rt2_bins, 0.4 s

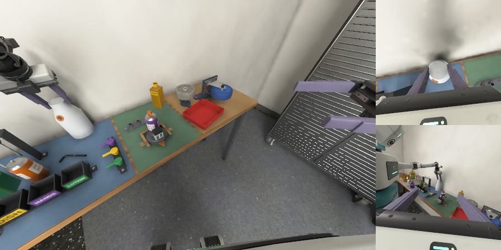R 353 -320 317, 30 95 -7, 95 -30 0, 128. L 636 471 178, 40 19 -90, 44 -90 0, 58. Camera 150 -9 481, 70 -8 -71, -12 -99 0

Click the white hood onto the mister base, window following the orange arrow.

0 128 128 128 128 128 128 0 128 127 134 128 128 128 168
